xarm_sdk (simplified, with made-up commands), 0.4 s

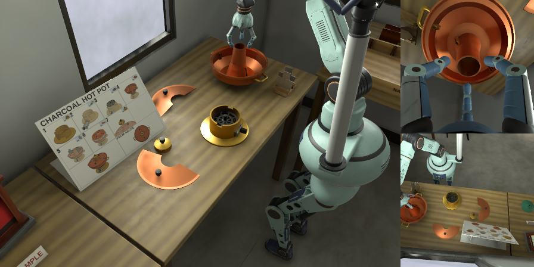R 510 -169 1032, 0 0 -100, 100 -5 0, 72, tips 0 -44 146, 39 22 147, -38 22 147. Base. Camera -180 1103 1888, 41 -57 -71, -81 -59 0
arm.set_servo_cartesian([510.2, -169.2, 1031.7, 179.8, 0.2, 87.2])
arm.set_gripper_position(433)
arm.move_thumb(0.0, -44.4, 146.5)
arm.move_index(38.5, 21.8, 146.9)
arm.move_middle(-37.8, 22.0, 146.8)
base.move(0.0, 0.0, 0.0)

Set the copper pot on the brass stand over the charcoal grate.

arm.set_servo_cartesian([511.6, -168.6, 999.4, 179.5, 0.6, 86.7])
arm.set_gripper_position(434)
arm.move_thumb(0.0, -44.5, 146.4)
arm.move_index(38.7, 21.8, 146.9)
arm.move_middle(-37.9, 22.0, 146.4)
base.move(-0.1, 0.1, 0.0)
